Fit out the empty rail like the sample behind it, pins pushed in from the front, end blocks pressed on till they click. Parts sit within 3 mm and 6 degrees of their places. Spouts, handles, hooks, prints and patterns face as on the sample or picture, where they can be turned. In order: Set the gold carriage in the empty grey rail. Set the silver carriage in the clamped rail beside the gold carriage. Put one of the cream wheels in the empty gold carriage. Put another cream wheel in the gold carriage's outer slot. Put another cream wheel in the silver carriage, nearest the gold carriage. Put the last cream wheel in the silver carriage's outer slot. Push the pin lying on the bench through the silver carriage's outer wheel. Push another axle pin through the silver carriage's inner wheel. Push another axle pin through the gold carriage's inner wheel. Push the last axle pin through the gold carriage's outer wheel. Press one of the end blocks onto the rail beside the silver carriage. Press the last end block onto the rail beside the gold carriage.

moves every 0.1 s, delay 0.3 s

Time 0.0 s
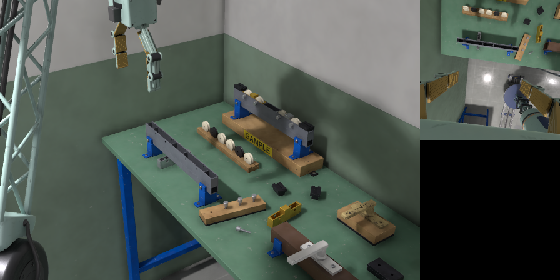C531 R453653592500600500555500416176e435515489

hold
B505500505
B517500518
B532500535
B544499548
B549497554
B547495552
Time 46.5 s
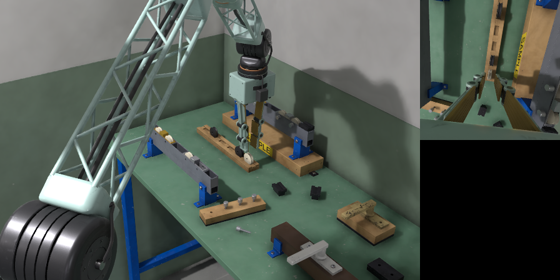C531 R534726631500600500584500554029e497569545

R500516500
R500519500
R500513500
R500507500
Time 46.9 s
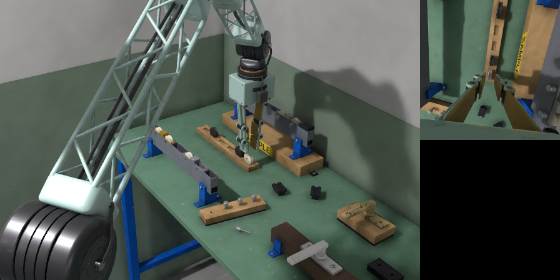C531 R534728630500600500584500554028e498570545

hold
R500500500
hold
R500500500500500500479
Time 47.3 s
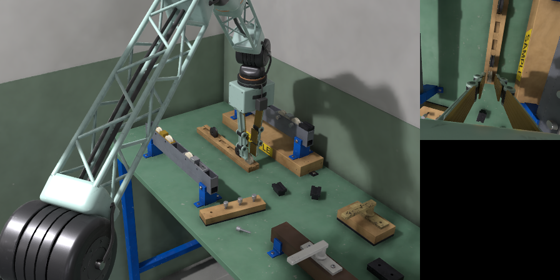C531 R534733630500600500584500554028e498573547

hold
hold
hold
hold
hold
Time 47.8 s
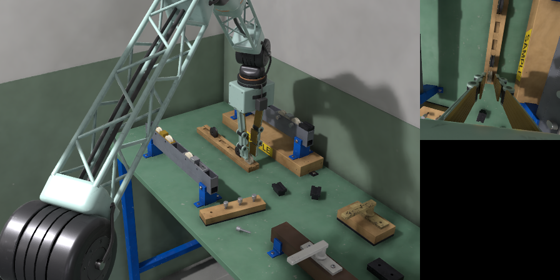C531 R534733630500600500584500554020e498573547

R500499500
R500494500500500500504
R498487498
R490481490
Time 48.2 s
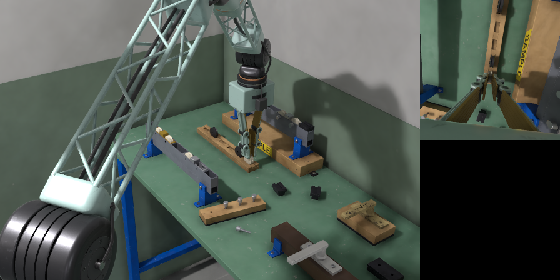C531 R534733630500600500584500554012e498573547

R480477481
R472475472
R468475468
R467476466
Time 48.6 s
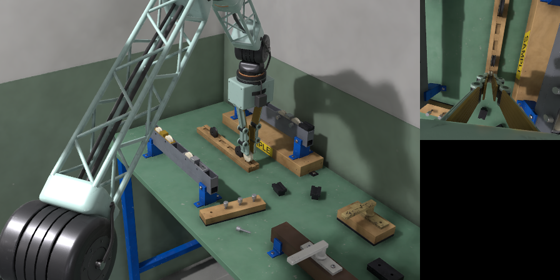C531 R533729629500600500584500554012e497569545

R467477465
R466478465
R465478466
R466479466
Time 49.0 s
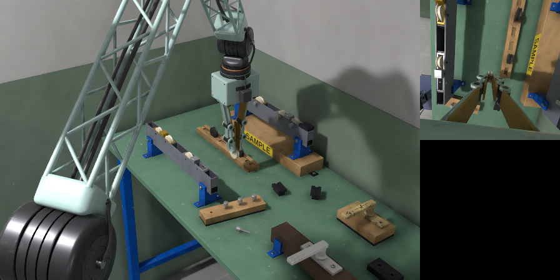C531 R520718616501600502584498554012e488551536

R467481466
R471487471
R478494477498499501500
R488501487
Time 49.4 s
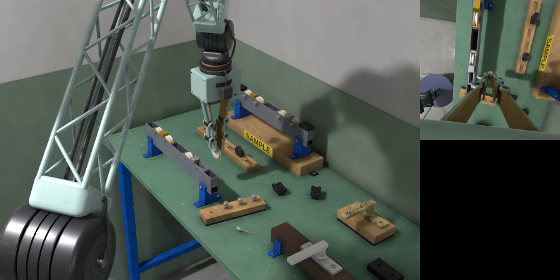C531 R505709601501600502584498554012e479536525

R495505495
R499507500
R500506500
R501503500
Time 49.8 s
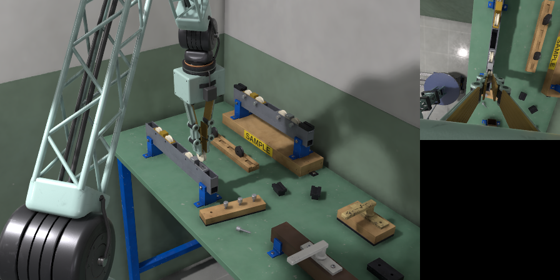C531 R496705591501600502584498555012e473529519

hold
hold
hold
R500505500
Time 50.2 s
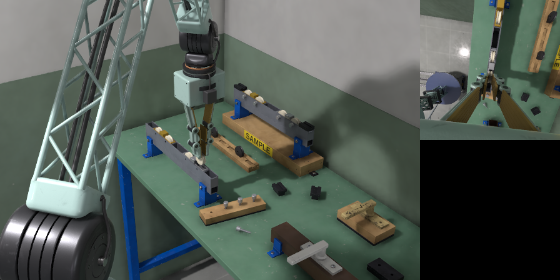C531 R495708591500600500584500555012e474530521

R500511501501500499500
R500516501
R500516500
R500515500500500499500
R500512500
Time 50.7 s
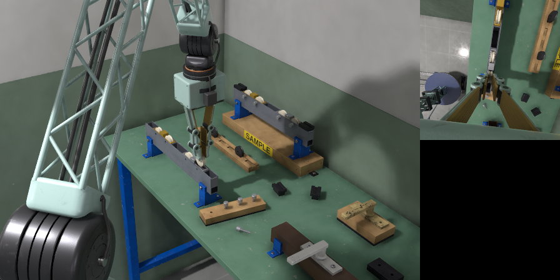C531 R496710591501600501584499555012e474531522

R500506500
hold
hold
R500500500500500500513
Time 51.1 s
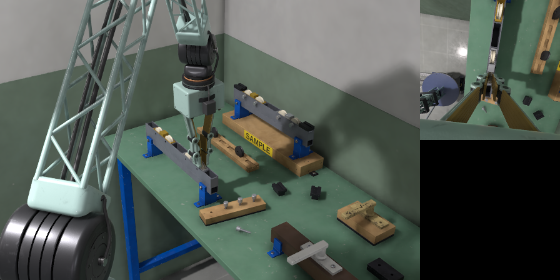C531 R495716591502600501584498555012e475535526

hold
hold
hold
hold
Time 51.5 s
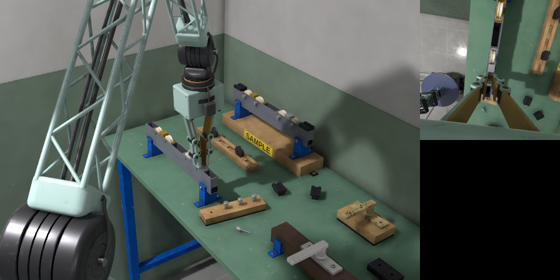C531 R495717591502600501584498555012e475535526

hold
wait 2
R500493500500500500503
R501486498
R506483489500496500500
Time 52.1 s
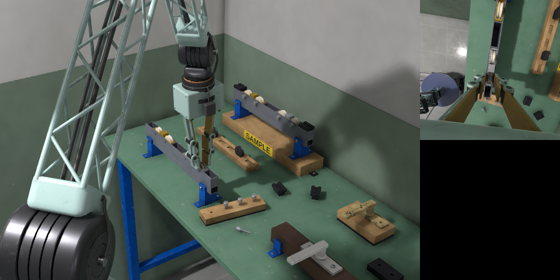C531 R495717591502600501584498555025e475535526

R513488478500492500500
R520497465500488501500
R523504457499484501500
R526509453499482500500
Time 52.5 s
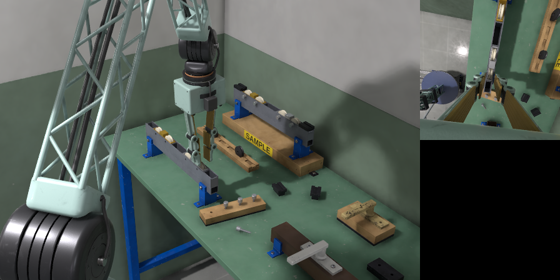C531 R497711588502600501581498558028e474532522

R525512454499482500500
R524516456498482500500
R523521460498483500500
R519526466498484500500
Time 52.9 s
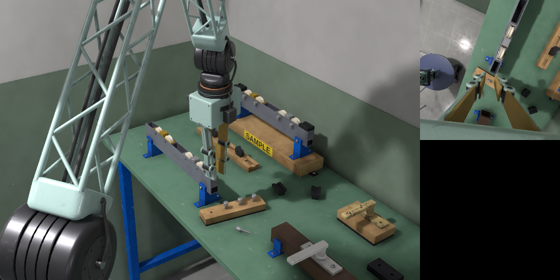C531 R509714567501600502563498578028e485527513

R514530473498485499500
R509532483498488499500
R505531491499491499500
R502522495499495499500
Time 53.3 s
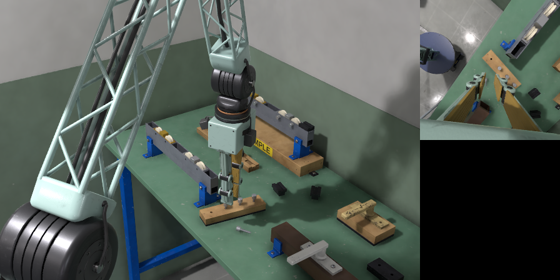C531 R517723554500600502544499590028e493529511

R500513498
R500507500
R500505500500500500500
R500503500
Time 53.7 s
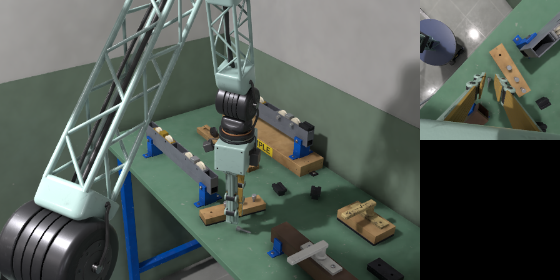C531 R518734550500600500534500594028e500537517

hold
hold
hold
R500508500
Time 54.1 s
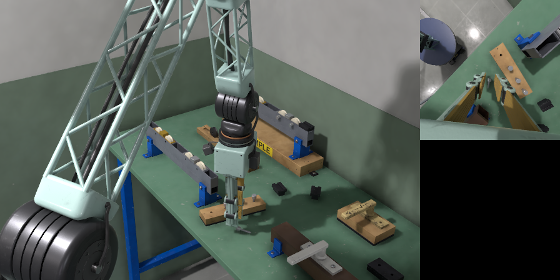C531 R519736550500600500534500594028e501539519

R500516500
R500518501
R500513500
R500507500
hold
